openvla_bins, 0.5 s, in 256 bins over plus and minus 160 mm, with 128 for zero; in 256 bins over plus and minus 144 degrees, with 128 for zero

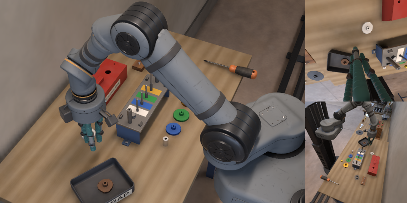R -173 116 1206, 0 67 74, -8 -74 67, 24. Base. Camera 1059, 0 -67 -74

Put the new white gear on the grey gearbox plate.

105 81 173 128 128 128 49 128 128 128
